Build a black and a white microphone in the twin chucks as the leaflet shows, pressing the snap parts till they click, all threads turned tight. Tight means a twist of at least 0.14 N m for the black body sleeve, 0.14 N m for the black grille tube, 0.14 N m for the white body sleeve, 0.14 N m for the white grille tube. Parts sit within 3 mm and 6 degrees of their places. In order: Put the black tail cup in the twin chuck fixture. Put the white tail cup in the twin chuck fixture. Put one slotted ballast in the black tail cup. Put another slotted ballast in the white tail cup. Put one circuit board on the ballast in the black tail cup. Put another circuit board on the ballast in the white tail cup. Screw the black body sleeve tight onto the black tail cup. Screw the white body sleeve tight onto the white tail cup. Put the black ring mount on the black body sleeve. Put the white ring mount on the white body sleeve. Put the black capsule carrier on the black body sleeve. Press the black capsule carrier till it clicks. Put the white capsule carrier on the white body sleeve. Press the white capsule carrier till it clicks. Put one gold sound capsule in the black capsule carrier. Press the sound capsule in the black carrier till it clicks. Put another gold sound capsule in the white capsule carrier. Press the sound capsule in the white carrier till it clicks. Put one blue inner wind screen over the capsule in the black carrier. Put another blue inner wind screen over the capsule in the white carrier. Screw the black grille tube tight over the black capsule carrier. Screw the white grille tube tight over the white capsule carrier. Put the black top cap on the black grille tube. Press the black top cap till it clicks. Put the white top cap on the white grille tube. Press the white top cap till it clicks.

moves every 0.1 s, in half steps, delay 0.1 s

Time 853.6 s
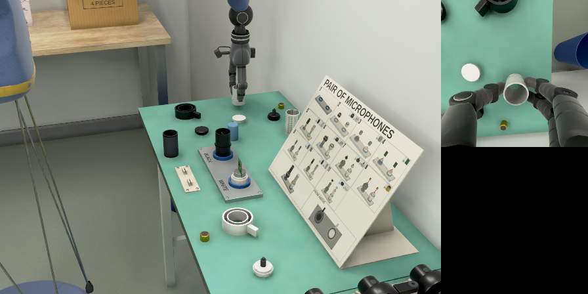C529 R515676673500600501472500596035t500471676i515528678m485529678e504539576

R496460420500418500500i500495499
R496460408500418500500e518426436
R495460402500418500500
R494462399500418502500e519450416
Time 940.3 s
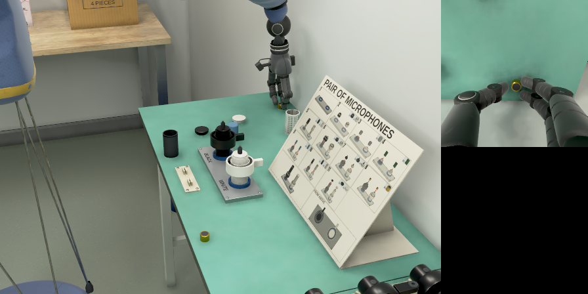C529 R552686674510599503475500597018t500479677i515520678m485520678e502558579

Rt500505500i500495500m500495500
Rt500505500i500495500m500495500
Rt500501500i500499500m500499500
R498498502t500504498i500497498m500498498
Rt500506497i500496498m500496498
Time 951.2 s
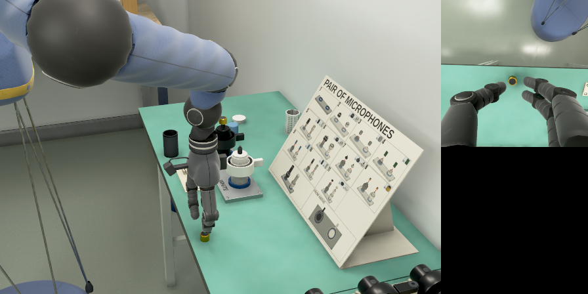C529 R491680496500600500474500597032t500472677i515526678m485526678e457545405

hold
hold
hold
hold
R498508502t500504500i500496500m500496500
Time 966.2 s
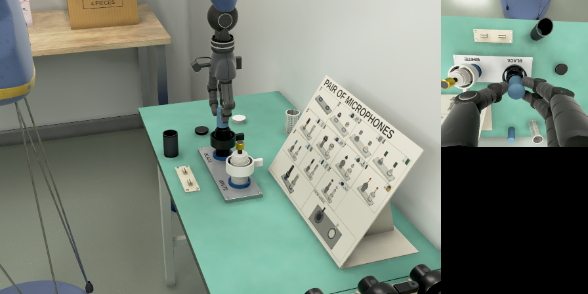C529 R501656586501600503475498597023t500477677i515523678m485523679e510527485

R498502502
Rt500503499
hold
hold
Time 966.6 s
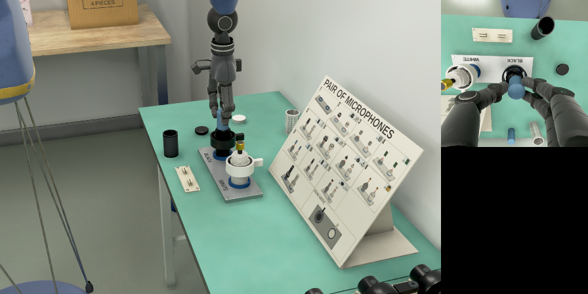C529 R501657586501600503475498597024t500477677i515523678m485523679e510527486

Rt500502500i500499500m500498500
Rt500501500i500500501m500500501
Rt500499500i500502500m500502500
Rt500497500i500503500m500503500
Rt500495499i500504499m500504499
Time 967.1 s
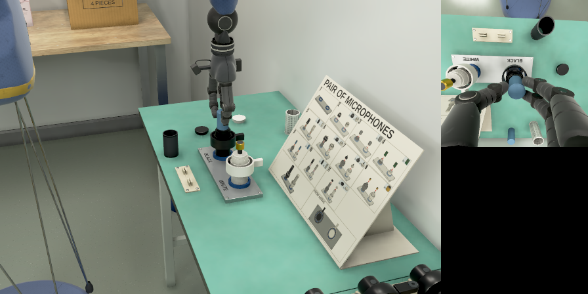C529 R502657586501600503475498597026t500476677i515525679m485525679e510527486

Rt500491499i500508499m500507499
Rt500491499m500507499
Rm500505500
Ri500502500m500502500
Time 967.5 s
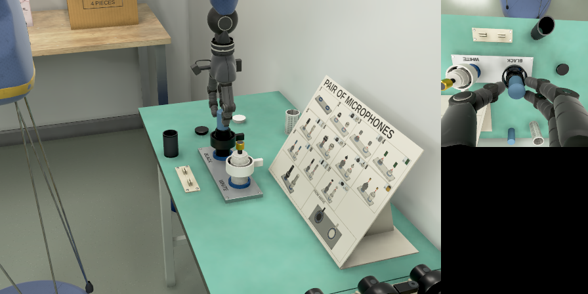C529 R502657586501600503475498597042t500467676i515532678m485532678e510527486

hold
R498488502
R498470502
R503456507500498498500
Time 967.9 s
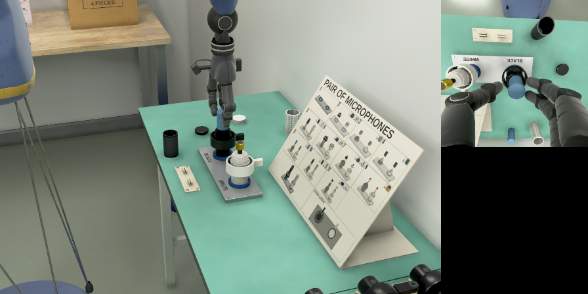C529 R502655586501600503475498597045t500466676i515533678m485533678e510526485

R512450514498496498500
R534472528498494498500
R567508545500494498500e509506540
R591536549500492498500e512516547
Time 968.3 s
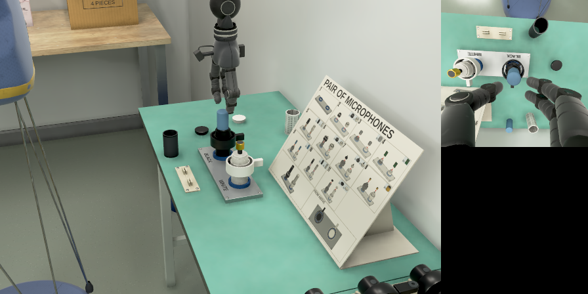C529 R507648590502600503471498596045t500466676i515533678m485533678e511523490

R601540547501490496500e512522549
R607536539501490494500e511528543
R606532533501490494500e510526546
R607532529501490494500e508522544
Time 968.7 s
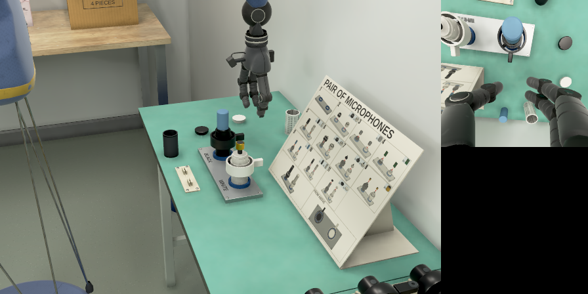C529 R531657600503600502464499593045t500466676i515533678m485533678e513527501

R609532526501490494500e508526548
R608534521501490494500e506526546
R603532516501490492500
R592528510499490492500
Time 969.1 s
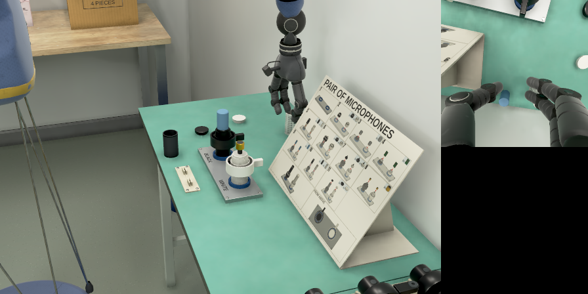C529 R555665605505600503457500590045t500466676i515533678m485533678e515532511

R574526507499492494500
R552522503501492494500
R534518502501494494500
R518512501501496494500
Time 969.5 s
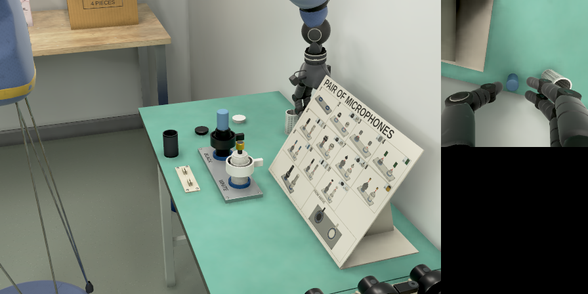C529 R570671606508600503451501587045t500466676i515533678m485533678e515536517

R504506501
hold
hold
R498514500t500504501i500497501m500495500
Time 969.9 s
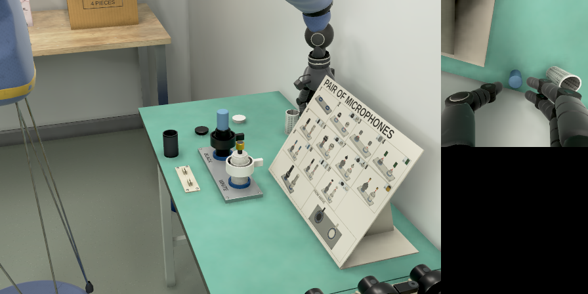C529 R572672606510599503450502587045t500466676i515533678m485533678e515537517

R496530499t500504501i500496501e501522516
R496538499t500505500i500496500m500495500
R498532502t500506500i500494500m500495500
R494526501t500506500i500494500m500495500
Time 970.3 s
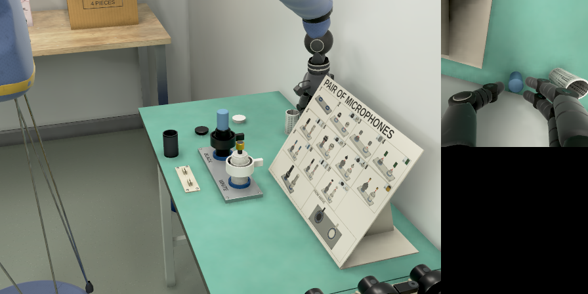C529 R572679606509599503451502587036t500470677i515529678m485528678e515541519

R498508502t500506500m500495500
Rt500506500i500494500m500495500
Rt500506500i500494500m500495500
R498498502t500501500i500494500m500499500
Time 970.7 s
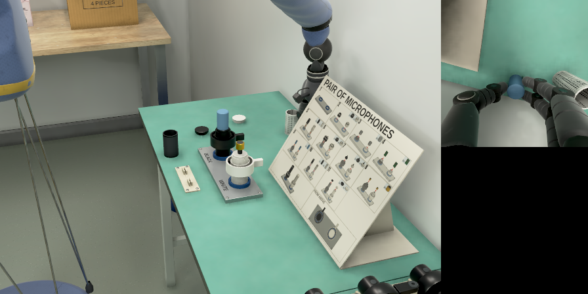C529 R571682606510599503451502587025t500476677i515524678m485523678e515542519

Rt500504498i500498499m500497499
R496496501t500505497i500497498m500496498
R494486501i500498498
R488474500t500504499m500498499
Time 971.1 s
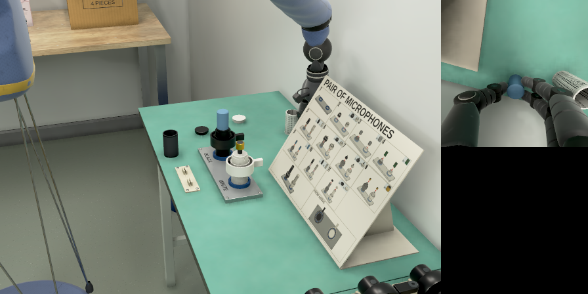C529 R571682606510599503450502587023t500477677i515523678m485522678e515542519

R466470498
R442470496m500497499
R421466488e498476463
R406462481
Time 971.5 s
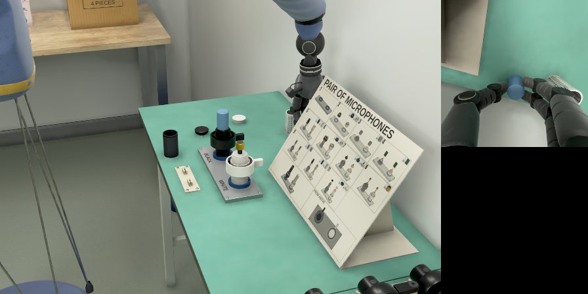C529 R562676605510599504451502587023t500477677i515523678m485522678e515537512

R398460467
R396456457e493476440
R402450444t500505498e488470429
R408448433e484470420
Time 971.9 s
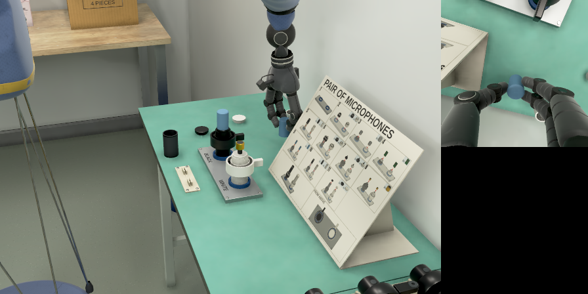C529 R541667597511599504451502587023t500477677i515523678m485522678e513530497

R418446422e479472411
R430444416e475468412
R441444408
R448444403
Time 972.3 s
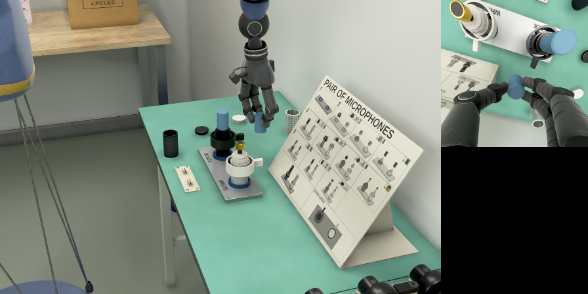C529 R524656580511599504451502587023t500477676i515523678m485523678e507522476

R456448405
R464456408
R470468419e459492422
R475480435e465492437
